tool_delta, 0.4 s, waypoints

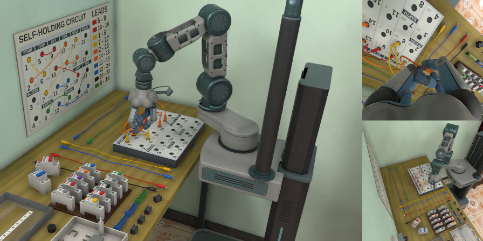R -98 745 1346, 1 100 2, -55 2 -83, 0, tips 0 28 121, 10 0 156, 0 41 157, -10 0 156. Base. Camera 870, 3 47 88, 100 -6 0

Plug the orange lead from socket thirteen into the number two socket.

R467469513498501545500t500500500i485500491m500498500r515500491 B500500500
